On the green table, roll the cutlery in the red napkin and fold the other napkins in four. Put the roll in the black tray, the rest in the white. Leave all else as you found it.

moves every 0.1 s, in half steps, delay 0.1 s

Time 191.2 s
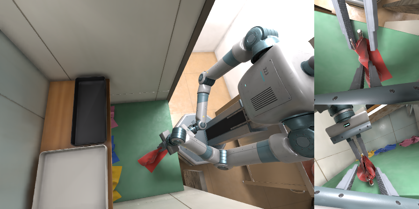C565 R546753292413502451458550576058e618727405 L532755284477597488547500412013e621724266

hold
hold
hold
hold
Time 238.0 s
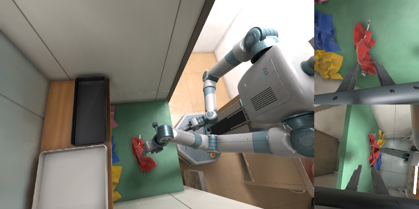C565 R552745307415542468456410500034e627728411 L512741275474594476587534537051e604717287

R484486520477522478500 L533488483517468515500e533516491
R486484519477524478500 L533488483518470517500e534516497
R487484517477524478504 L531486481516470517500e535516493
R488486519479524478500 L533488481517470515500e535514501
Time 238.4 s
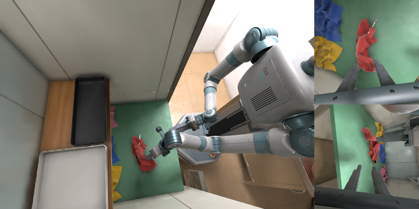C565 R549743310417549473445419520038e629728408 L518739272469593481574536557051e611720286

R486486519479524478500 L531488481517470515500e534512507
R486484519477524478500 L531490481517468515500e536512505
R486486519477524478505 L531488481517468515500e536512505
R487484517477522480500 L533486481515468515500e538514494
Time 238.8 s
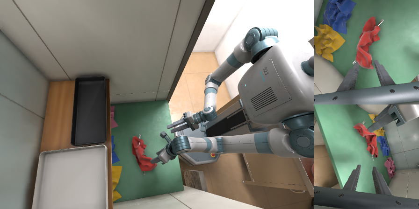C565 R546740314421557478439431539043e631729403 L523738269463592485558535574051e617723287

R487486517477522480500 L531486481518470517500e539514490
R487486515477524478500 L531490481518470517500e538512498
R486488513477524478500 L529492482517470515500e537508513
R484492514480526482500 L526496486517470513500e532508507
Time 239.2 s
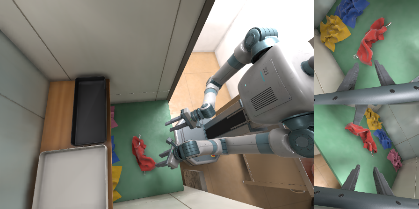C565 R543738316426565480438447557043e632729398 L529736265456589487538531587051e625725286

R482494514480528484503 L522498489519472510500e528508496
R482496510481530486500 L518502490518472508500e522506499
R481498508483530485500 L518504490520472508500e521502512
R481498506483530487500 L517508492520472508500e522504510
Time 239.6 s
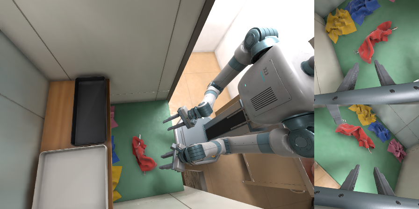C565 R540737318430570484444461574046e633729390 L532736263453587489520522595051e630726286

R481500508483530487500 L517506492520474508500e524506499
R481500508481530488500 L517506492518474508500e523504503
R481498508481530488503 L516506490518472508500e521502514
R481498508481530486500e489492457 L517508492520472508500e522502510
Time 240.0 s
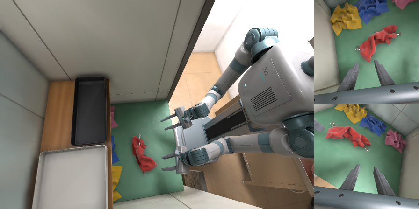C565 R536737320434574488457475587046e634729381 L535737261450586492502511599051e635727288

R481498508483530485500e475492468 L517506492518474506500e526504497
R481500508483530487500e462494484 L511502494513482505500e518502490
R481500506483530487500e457494491
R481500506481530486500e454496495
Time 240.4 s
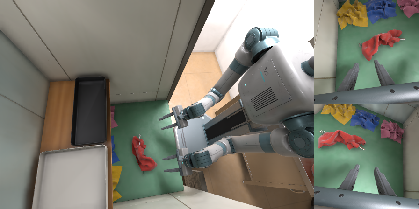C565 R532738321438578492473488596049e631727374 L537738260448585493487500599051e639728288

R483498506481528488500e456494497
R489498506488518490500e469496498
Re484498499
hold
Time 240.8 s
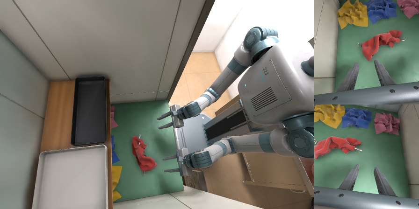C565 R529738322443582493487500599049e623726374 L537739260448585493487500599051e639728288

R502498500500500500500
hold
R500498498
R492506481501500496500e464494502
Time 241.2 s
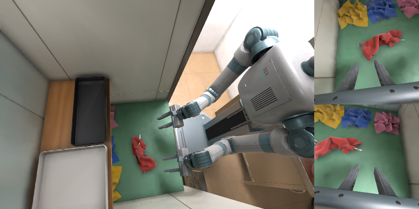C565 R529738322443582493487500599049e623726374 L537738260448585493487500599051e639728288

R483514461502500489503e437486491
R474520446501500485500e416480487
R473522440501500484500e409474486
R473520442501500484500e402468492
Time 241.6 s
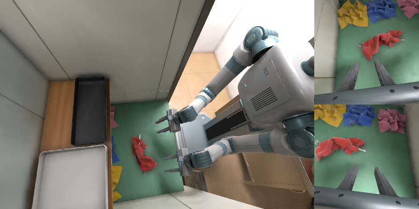C565 R526741314449586494487500599052e614724372 L537739260448585493487500599051e639728288

R476520444503500483500e406464489 L502498502
R476520444503500483500e416462479
R476520444501500484500e423460473
R476520446501500484503e438462466
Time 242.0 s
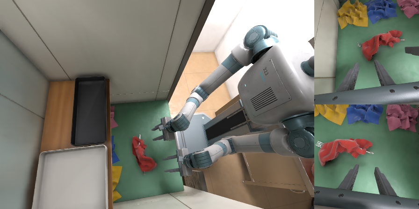C565 R521745304458591496488499599052e597718370 L537739260448585493487500599051e640728288

R476520452501500484500
R475522460
R476524466e469476480
R477528476e467480499
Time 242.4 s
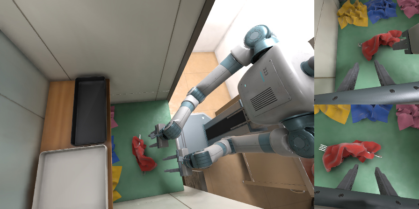C565 R516749295466594497488499599055e588712363 L537739259448585493487500599051e640728288

R476526483498498500500e469482500
R479528486e481486496
R481526488
R486522491
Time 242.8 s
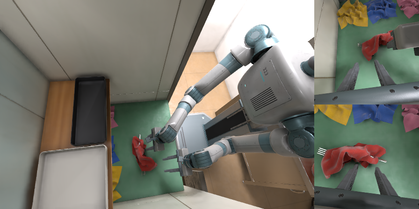C565 R511755292466594496487499599055e583709362 L537739260448585493487500599051e640728288

R489518494
R493514497
R496512499
R496512501
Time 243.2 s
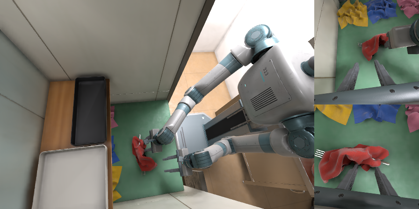C565 R509759290466594496487500599055e582708361 L537739260448585493487500599051e640728288

R496512501
R498506500500500500497
R500502502
hold
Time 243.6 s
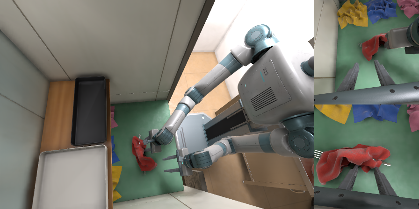C565 R509761290466594496487500599052e582707360 L537739260448585493487500599051e640728288

hold
hold
hold
R500498502500500500503
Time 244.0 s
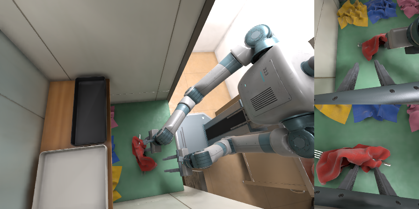C565 R509761290466594496487500599052e582707360 L537739260448585493487500599051e640728288

hold
hold
R502498502500500500497
hold
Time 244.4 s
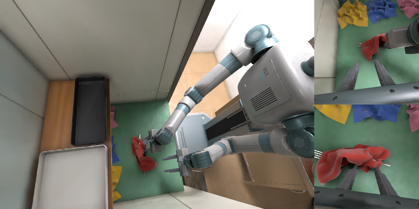C565 R508761290466594496487500599055e582707360 L537739260448585493487500599051e640728288

hold
hold
hold
hold
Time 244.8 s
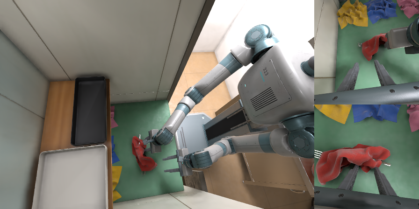C565 R508761290466594496487499599052e582707360 L537739260448585493487500599051e640728288

R502498502500500500503
hold
hold
R500498502498500500497
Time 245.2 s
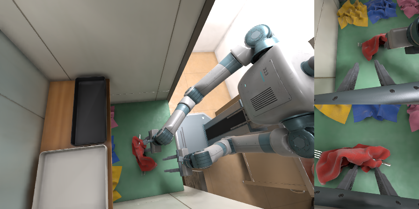C565 R509761290466594496487499599055e582707360 L537739260448585493487500599051e640728288

R500498502498500500492
R502500502
R502500502500500502492
R502500502
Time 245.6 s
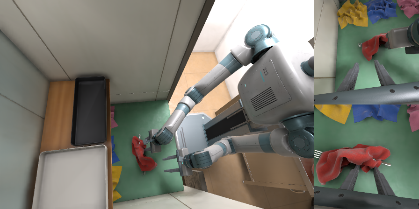C565 R509761290466594496487500599039e582708361 L537739260448585493487500599051e640728288

R502500502500500500492
hold
R502498502500500500494
hold
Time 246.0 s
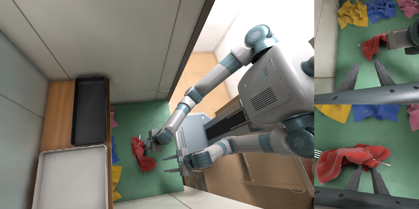C565 R509761290466594496487500599025e582708361 L537739260448585493487500599051e640728288

hold
R502498502500500500492
hold
R502498502500500500494
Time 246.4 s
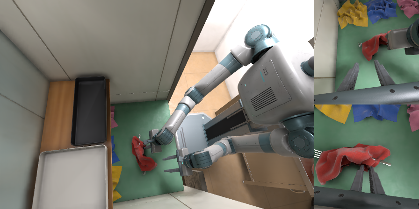C565 R509761290466594496487500599017e583708361 L537739260448585493487500599051e640728288

hold
R500498502500500500496
hold
R500498502500500500497
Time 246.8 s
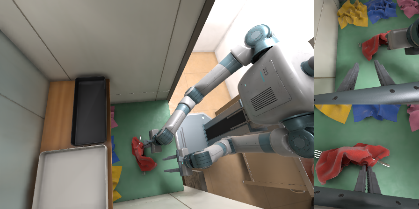C565 R509761290466594496487500599006e583708361 L537739260448585493487500599051e640728288

hold
hold
hold
R502500502500500500497
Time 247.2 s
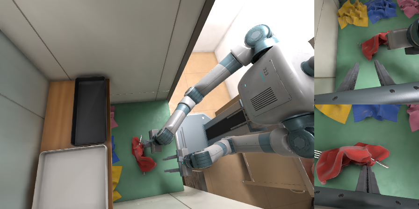C565 R509761290466594496487500599002e582708361 L537739260448585493487500599051e640728288

hold
hold
R502498502
R508490507498500502500
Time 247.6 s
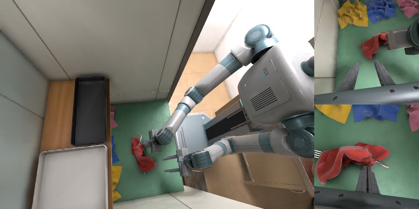C565 R509761290466594496487499599002e582708360 L537739260448585493487500599051e640728288

R513482512499500504500
R517476515499500506500
R519474514499500506500
R517474515499500506500
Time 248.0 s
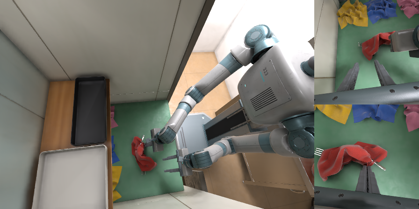C565 R511758292463593495487500599002e584709363 L537739260448585493487500599051e640728288

R517474515499500506500
R517474515499500506500
R517474515499502506500
R518474517499502506500
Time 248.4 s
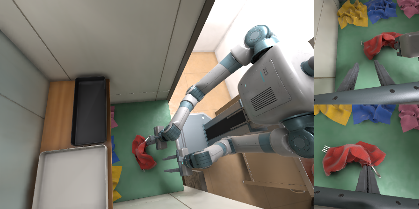C565 R514754294460591495487500599002e587712366 L537739260448585493487500599051e640728288

R518474517499500506500
R518472517499500506500
R515470515500500508500
R515470515500500508500
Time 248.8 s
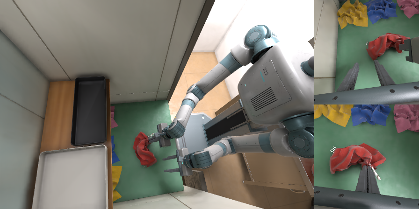C565 R517749297456590494487500599002e589714369 L537739260448585493487500599051e640728288

R516472517499500506500
R516472517499500506500
R516470517499500506500e502504518
R516470517499500506500e500504518
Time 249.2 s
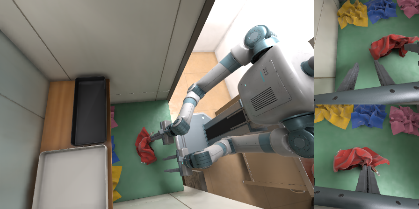C565 R519744300452588494487500599002e591716372 L537739260448585493487500599051e640728288

R516470517499500506500
R516472517499500506500
R515472515499500506500
R511480512
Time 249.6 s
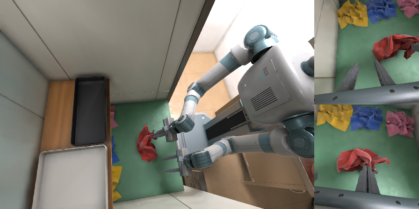C565 R522739302449586494487500599002e591717375 L537739260448585493487500599051e640728288

hold
R503496504
hold
hold
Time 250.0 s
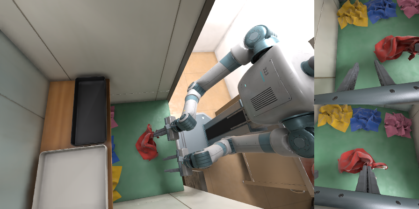C565 R523738303448585494487500599002e592717376 L537739260448585493487500599051e639728288

L502498502
hold
hold
hold
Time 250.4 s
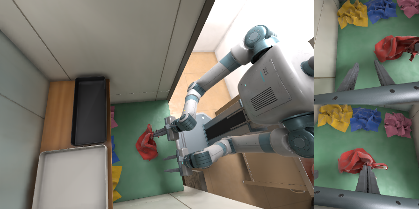C565 R523738303448585494487500599002e592717376 L537739260448585493487500599051e640728288

hold
hold
hold
hold
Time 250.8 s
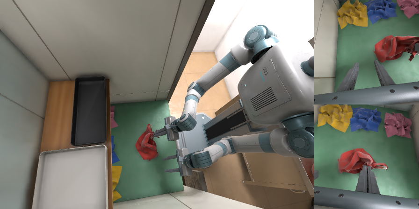C565 R523738303448585494487500599002e592717376 L537739260448585493487500599051e640728288

hold
hold
hold
hold
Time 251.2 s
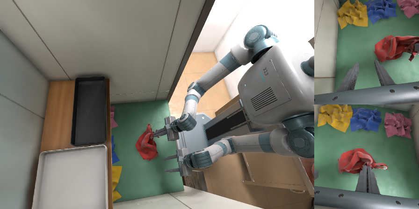C565 R523738303448585494487500599002e592717376 L537739260448585493487500599051e640728288

hold
R500486500499500504500
R500474498498500509500
R497464496498500511500
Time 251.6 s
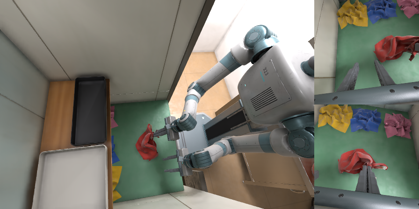C565 R523737303447584493487500599002e592717376 L537739260448585493487500599051e640728288

R497464496498500511500
R497462496500500510500
R497464496500500510500
R497462496498500511500
